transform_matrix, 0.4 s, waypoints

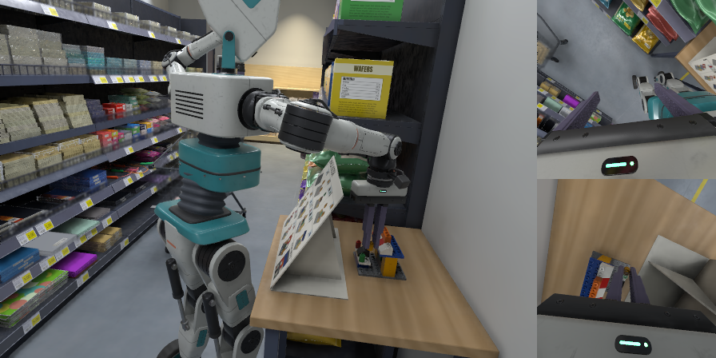R 189 -502 106, 0 0 -100, -84 55 0, 15. L 270 280 409, 0 0 -100, 0 -100 0, 128. Base. Camera -581 -958 520, 63 72 -29, 76 -65 5
right matrix: -0.547 -0.837 0.003 0.189 -0.837 0.547 0.001 -0.502 -0.002 -0.002 -1.000 0.106; gripper: 0.015
left matrix: 1.000 0.002 -0.004 0.270 0.002 -1.000 -0.001 0.280 -0.004 0.001 -1.000 0.409; gripper: 0.128
base: 0.000 0.000 0.000

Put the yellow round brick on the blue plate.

right matrix: -0.677 -0.736 0.002 0.281 -0.736 0.677 -0.001 -0.467 -0.001 -0.002 -1.000 0.154; gripper: 0.000
left matrix: 1.000 0.002 -0.004 0.270 0.002 -1.000 -0.001 0.279 -0.004 0.001 -1.000 0.409
